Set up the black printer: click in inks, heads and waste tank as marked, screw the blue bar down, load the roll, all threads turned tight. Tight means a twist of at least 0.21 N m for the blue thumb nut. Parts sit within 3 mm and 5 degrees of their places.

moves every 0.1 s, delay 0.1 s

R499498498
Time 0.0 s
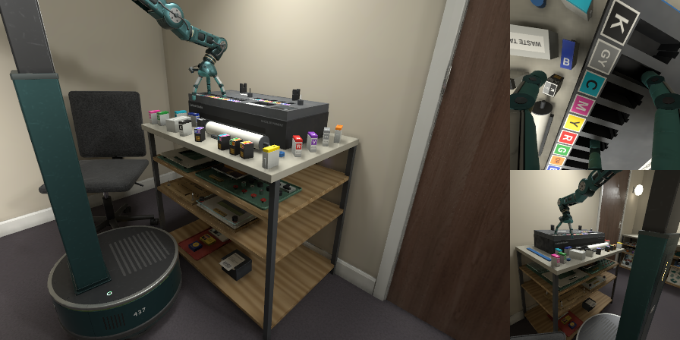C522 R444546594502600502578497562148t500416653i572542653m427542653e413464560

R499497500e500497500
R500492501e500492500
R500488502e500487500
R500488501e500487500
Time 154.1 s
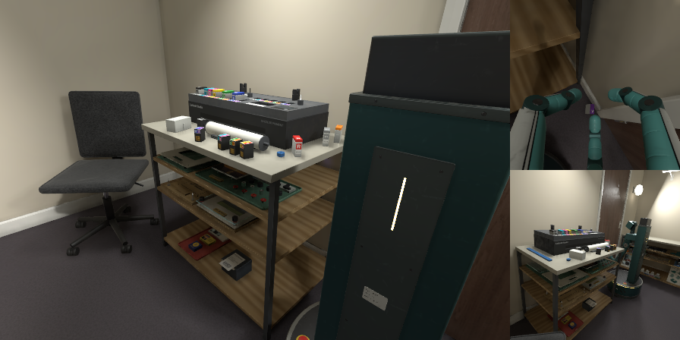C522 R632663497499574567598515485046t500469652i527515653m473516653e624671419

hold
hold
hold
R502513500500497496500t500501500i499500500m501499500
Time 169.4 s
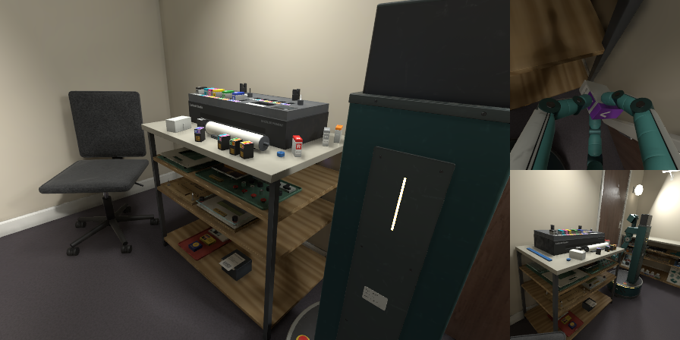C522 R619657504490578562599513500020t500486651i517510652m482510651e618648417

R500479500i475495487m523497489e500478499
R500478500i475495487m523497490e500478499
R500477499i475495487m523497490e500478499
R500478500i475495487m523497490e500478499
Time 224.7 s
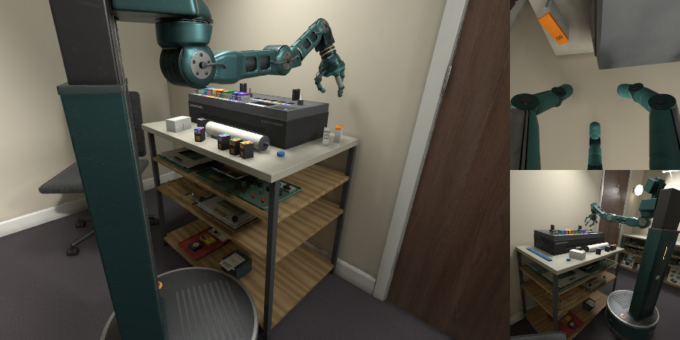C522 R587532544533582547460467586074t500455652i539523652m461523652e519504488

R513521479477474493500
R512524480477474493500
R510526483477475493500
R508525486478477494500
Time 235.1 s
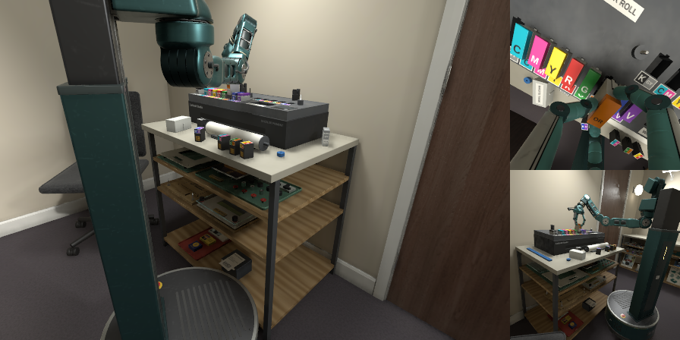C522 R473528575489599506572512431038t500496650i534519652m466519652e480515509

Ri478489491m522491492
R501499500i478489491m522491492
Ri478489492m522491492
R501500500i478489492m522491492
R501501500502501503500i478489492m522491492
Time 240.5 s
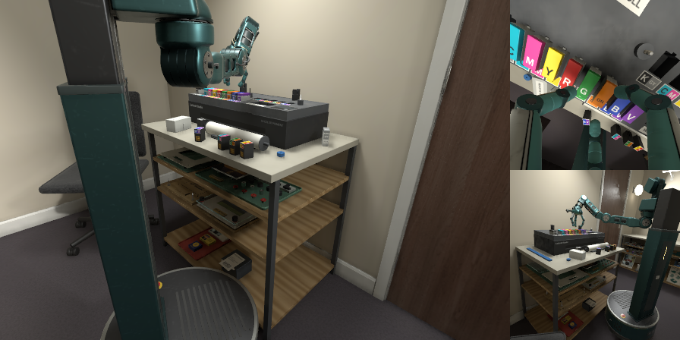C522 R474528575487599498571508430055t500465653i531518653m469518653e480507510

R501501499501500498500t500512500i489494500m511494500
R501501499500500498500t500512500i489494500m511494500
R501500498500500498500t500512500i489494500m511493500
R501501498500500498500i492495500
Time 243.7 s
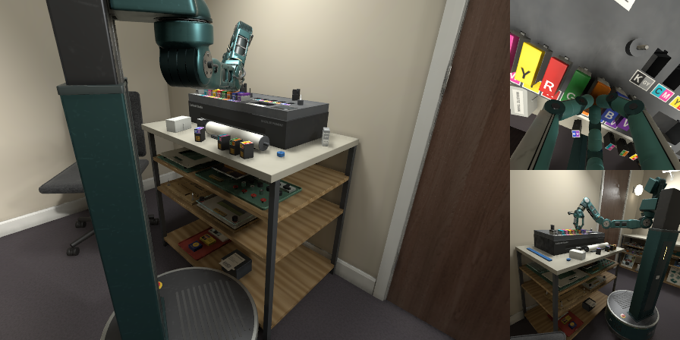C522 R476535573501600503571502430005t500489652i509505651m491505651e477519509

Ri501500503
Rm497502504
R501525502t500497500i504502503m494503504
R501513502t500491500i510506503m488507504
R503498501t500486500i517510503m481511503
R518487497497505501500t500485500i524514503m474515503
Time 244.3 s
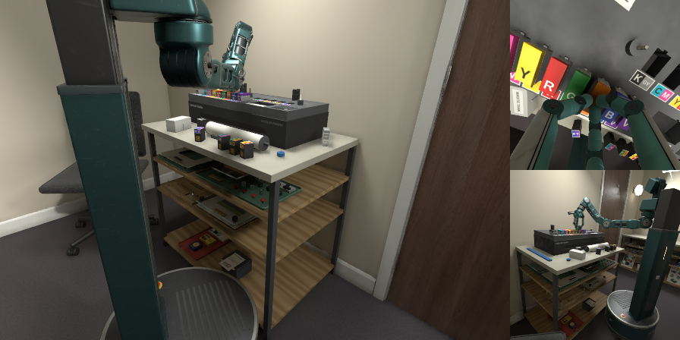C522 R476535573501600501571500430010t500483652i510506651m491505651e477517510

R537479489498510501500i523513501m475514501
R553481481499514502500i506503499m494504499
R561489478499516502500i497498499m504498499
R564497479498517502500i494496499m508496499
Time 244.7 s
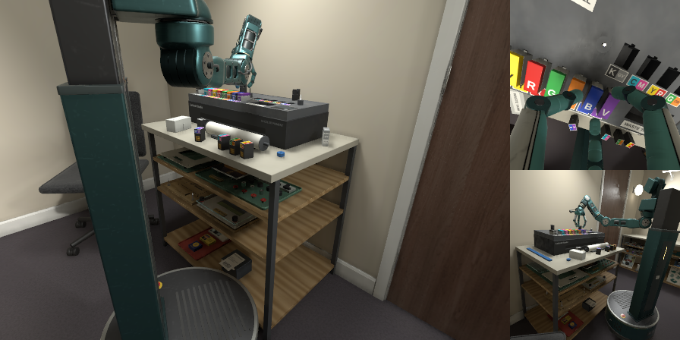C522 R492528567498600499560500420052t500470652i531518653m467519653e489514506

R564498478499518501500
R563497475500518501500
R561498473500518501500
R561498471500517500500
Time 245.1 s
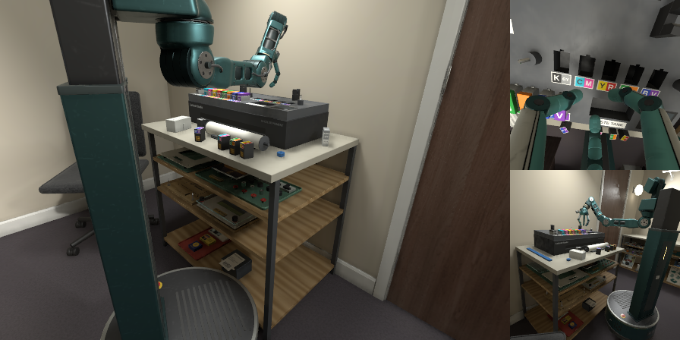C522 R521527555495600498535500406044t500470652i526515653m474515653e504515499

R560499469500516500500
R558502467500516499500
R557505465500516499500
R556509465500516498500
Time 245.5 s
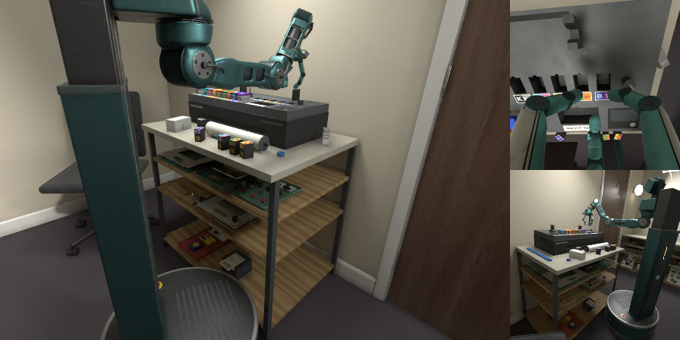C522 R542527543495600500515500401044t500470652i526515653m474515653e517517489

R555514465501516498500
R552523468501517498500
R549532472501517498500
R539539480500514498500
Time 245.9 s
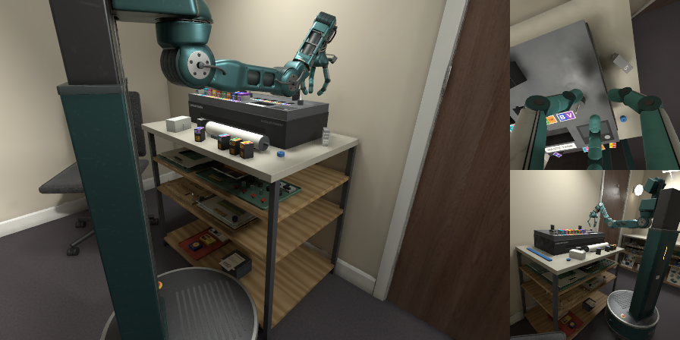C522 R564535528497600502490502400044t500470652i526515653m474515653e526523478

R529543487499510499500
R519542493498506499500
R512539496498504498500
R506532499
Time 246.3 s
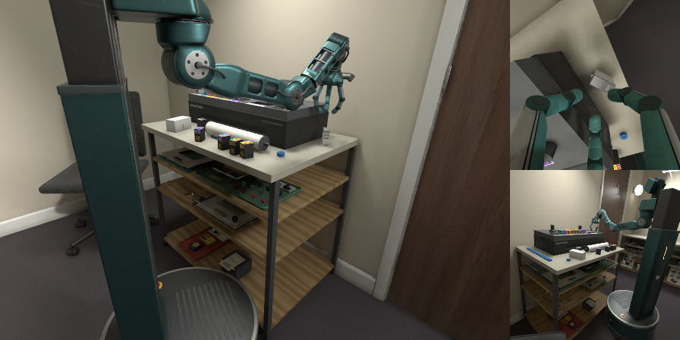C522 R575552523499600500478500403044t500470652i526515653m474515653e527532473

R502525500
R500514500
R500505500
R500500500
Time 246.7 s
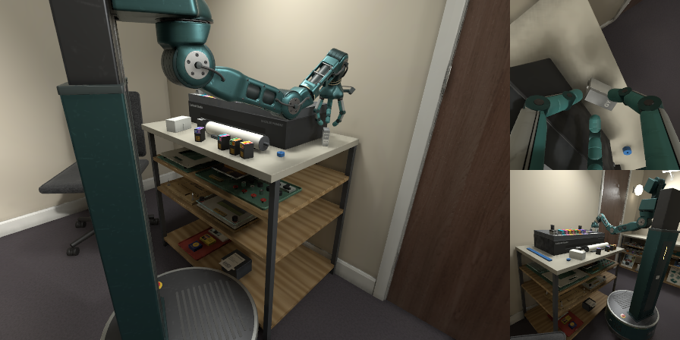C522 R576561522500600500476500403044t500470652i526515653m474515653e525536473

hold
hold
R499505500500497500500
R497510500500495500500
R497514500500496500500
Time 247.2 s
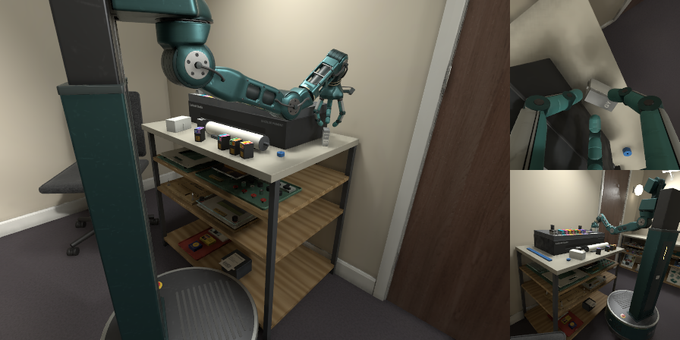C522 R576562522500600500479500402044t500470652i526515653m474515653e525538472

R499515500500498500500
R500512500
R500508500
hold
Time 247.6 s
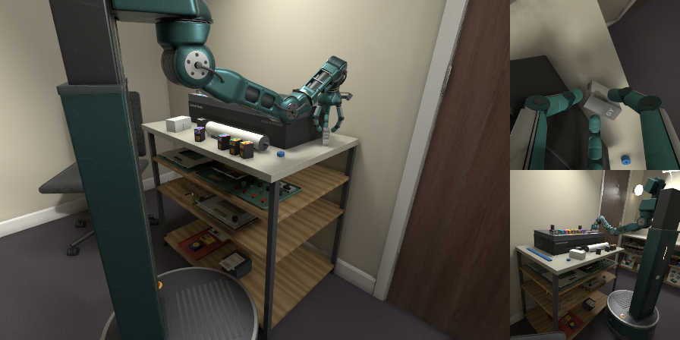C522 R575567522500600500482500402044t500470652i526515653m474515653e524540472

R500501500
Rt500502500i498499500m502499500
Rt500505500i495497500m504497500
Rt500505500
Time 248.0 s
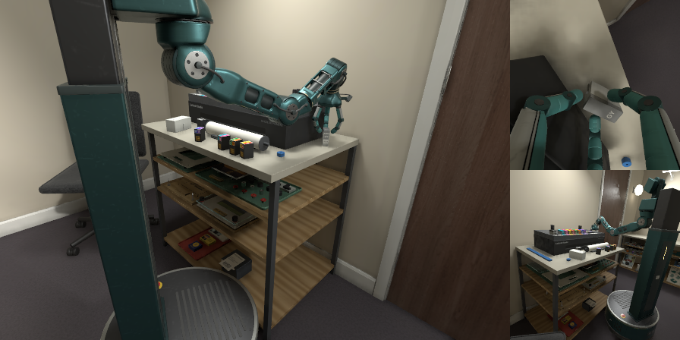C522 R575568522500600500482500402038t500473652i524514653m476514653e524541471

Rt500505500i495497500m505497500
Rt500505500i495497500m505497500
Rt500505500i495497500m505497500
Rt500505500i495497500m505497500
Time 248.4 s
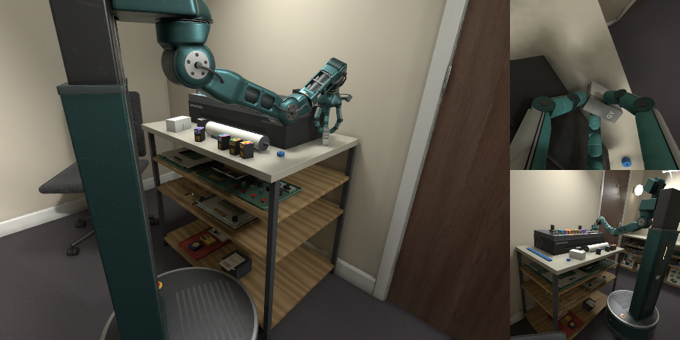C522 R575568522500600500482500402028t500478653i519511653m481511653e524541471

Rt500502499i496498498m503498498
Rt500508496i489493494m511494494
Rt500514493i481489489m518490490
R500499500t500516492i479488487m520488488
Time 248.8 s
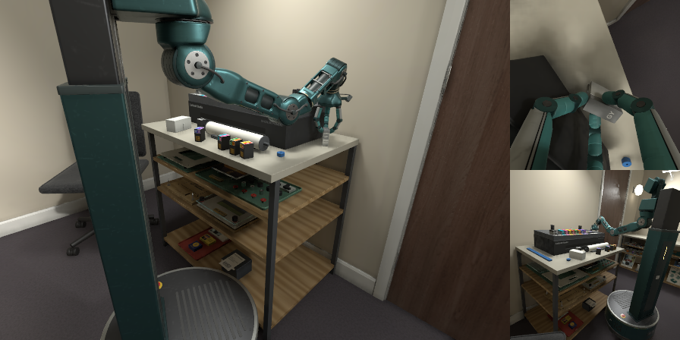C522 R575568522500600500482500402024t500480652i518510652m482510652e524541471

R500494500t500513494i482490490m517490490
R500488500t500509496i486492493m514492493
R500478500
R499472500
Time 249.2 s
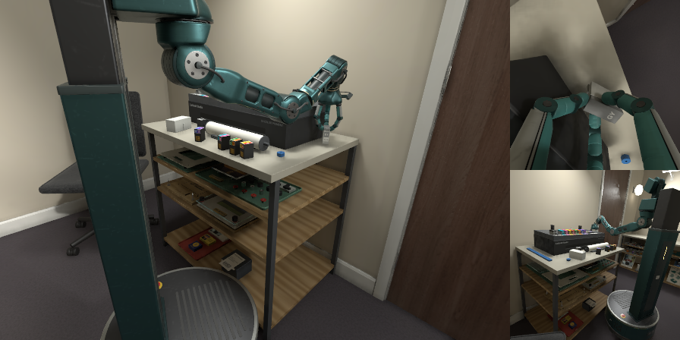C522 R575563522500600500482500402023t500481651i518510652m482510652e525538472

R500478500t500511495i484491491m516491491
R500491499t500512494i482490489m518490490
Rt500514494i480489489m520489489
R500500500
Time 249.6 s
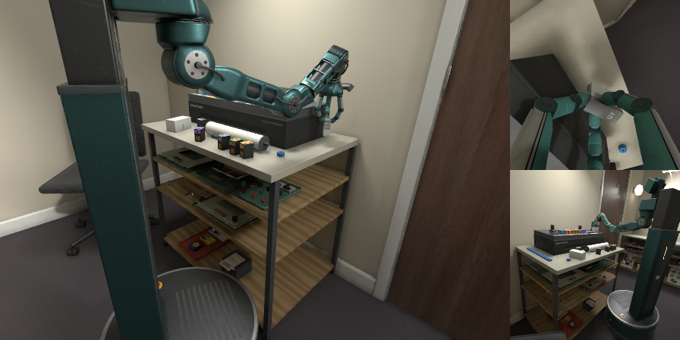C522 R575558522500600500482500402023t500481651i517510652m482510652e526535473

Ri480489489
hold
hold
R499499501
hold
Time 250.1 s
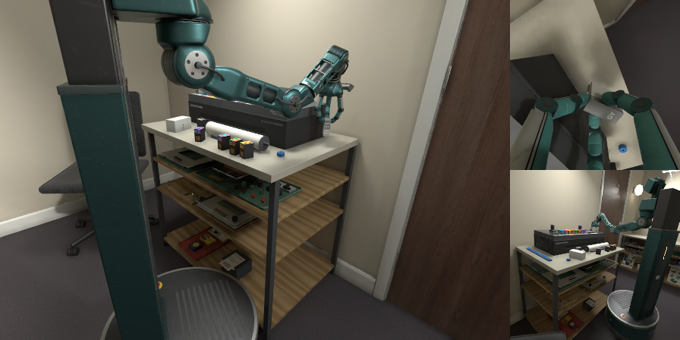C522 R575558522500600500482500402023t500481652i517510652m482510652e526535473

hold
hold
R500499499
R500496499e500496500
R500491500e500490500
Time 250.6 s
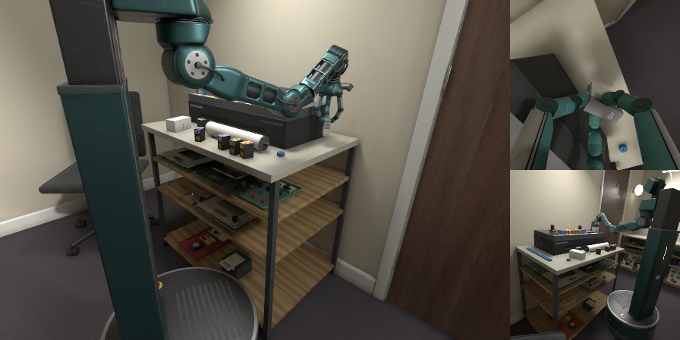C522 R575556522500600500482500402023t500481652i517510652m482510652e526534473

R500485500e500484500
R500480500e500480500
R500476500e500477500
R500472500e501474501
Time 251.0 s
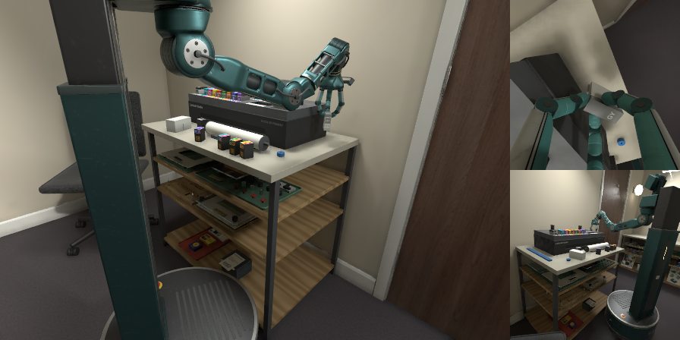C522 R575549523500600500482500402023t500481652i517510652m482510652e526526473

R500472500e501475501
R500477500e500479500
R500481500e500481500
R500482500e500482500
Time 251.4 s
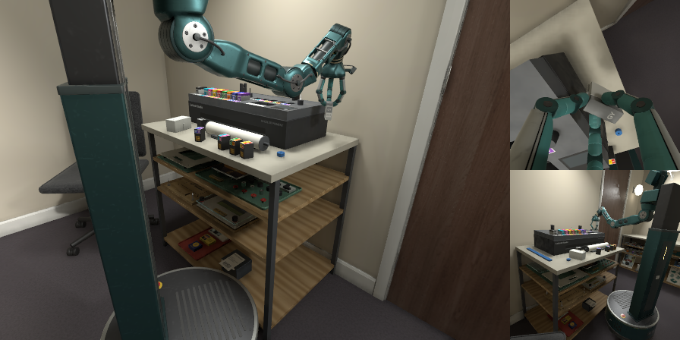C522 R575539523500600500482500402023t500481652i517510652m482510652e526517473

R500483499i480490489m520490489e500483500
R500482499i480490489m520490489e500482500
R500481500i480490489m520490489e499481500
R500479500i480490489m520490489e500479500
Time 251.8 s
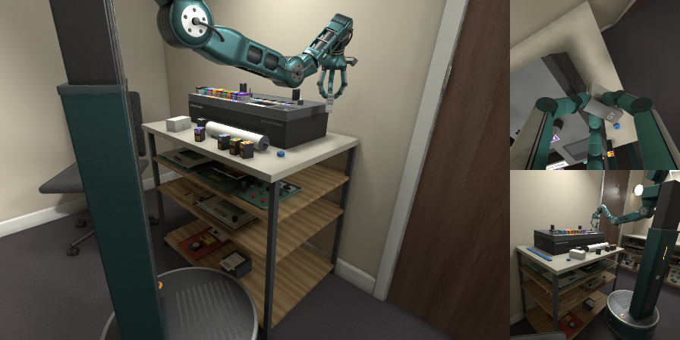C522 R575532523500600500482500402023t500481652i517510652m482510652e526509473

R499479500i479490489m520490489e500480500
R499480500i479490489m520490489e500480500
R500479500i479490489m520490489e500479500
R500479500i479490489m520490489e500479500
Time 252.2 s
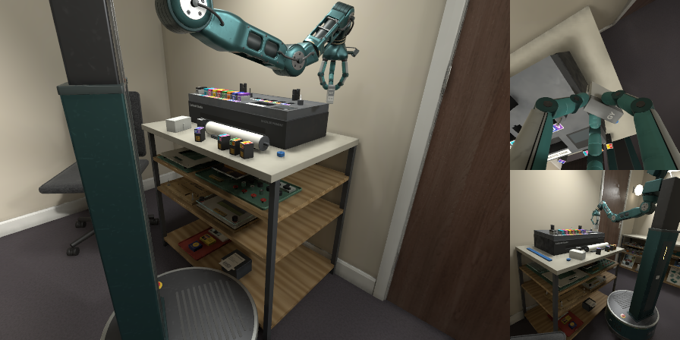C522 R575523523500600500482500402023t500481652i517510652m482510652e526501473

R500479500i479490489m520490489e500479500
R500480500i479490489m520490489e500480500
R500480500i479490489m520490489e500480500
R500480499i479490489m520490489e500480500
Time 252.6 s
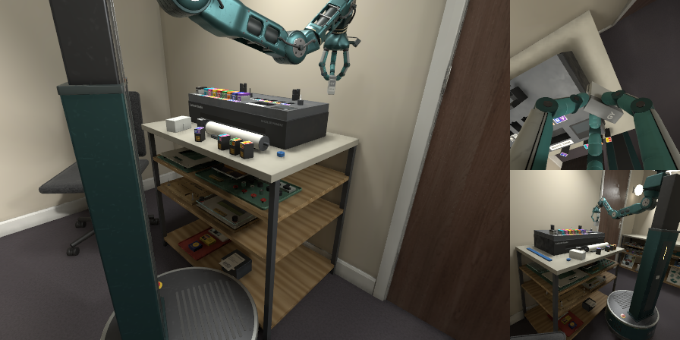C522 R575515523500600500482500402023t500481652i517510652m482510652e526492473

R500478499i479490489m521490489e500479500
R500479500i479490489m521490489e500479500
R500479500i479490488m521490488e500479500
R500480500i479490488m520490488e499480500
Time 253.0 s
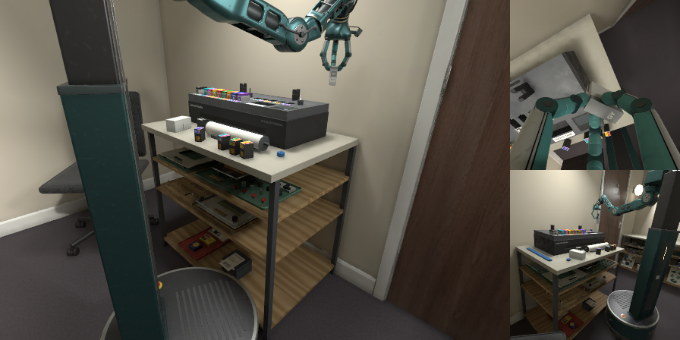C522 R575506523500600500482500402023t500481652i517510652m483510652e526484473

R500483500i479490488m520490488e499482499
R500489500i479490488m520490489e499487499
Ri479490488m520491489
Ri479490488m520491489
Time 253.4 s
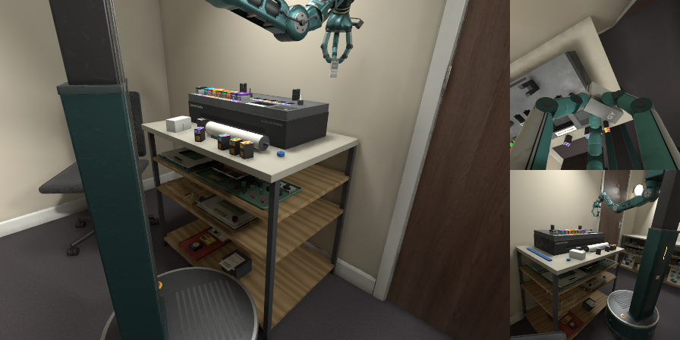C522 R575501523500600500482500402023t500481652i517510652m483510652e526478473

R500499500i479490488m520491489
Ri479491488m520491489
Ri479491488m520491489
Ri479491488m520491489
R505499499499496496500i479491488m520491489
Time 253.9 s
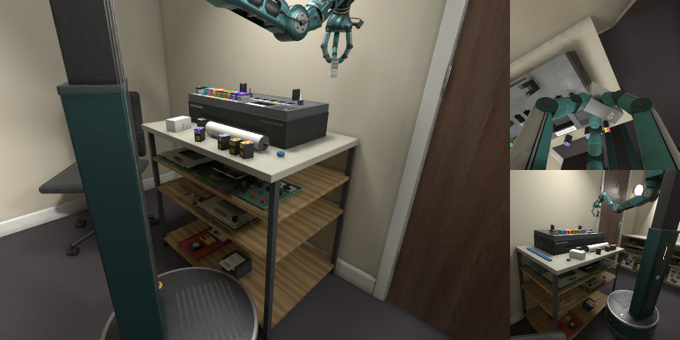C522 R575501523500600500482500402023t500481652i517510652m483510652e526478473

R511499498498491490500i479491488m520491489
R518499498497486485500i479491488m520491489
R522499497496483482500i479491488m520491489
R523498496495482481500i479491488m520491489
